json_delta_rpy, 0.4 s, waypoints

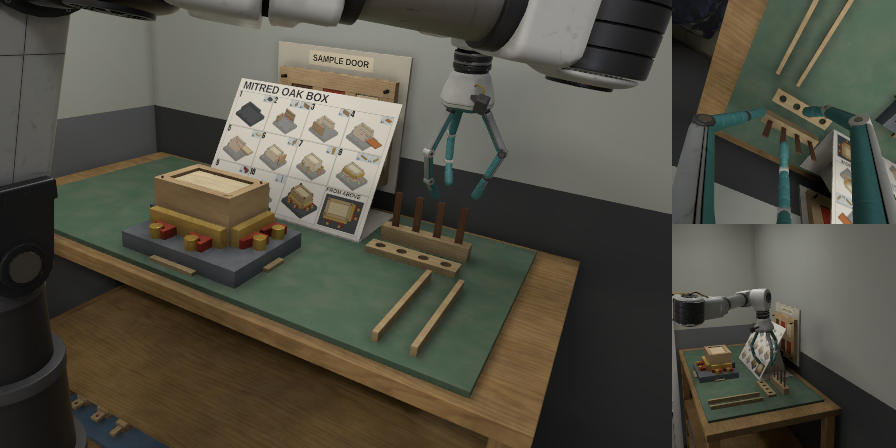R 615 -330 176, 10 0 -100, 0 100 0, 64, tips 0 -38 199, 34 20 200, -33 19 200. Base. Camera -257 -543 456, 82 41 -39, 48 -88 8

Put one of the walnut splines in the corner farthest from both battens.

{"arm": {"position": {"x": 5.4, "y": -1.0, "z": -2.0}, "grip": 0.36, "thumb": {"thumb_x": 0.0, "thumb_y": 1.4, "thumb_z": 0.0}, "index": {"index_x": -1.6, "index_y": -1.1, "index_z": 0.0}, "middle": {"middle_x": 1.3, "middle_y": -1.0, "middle_z": 0.0}}}
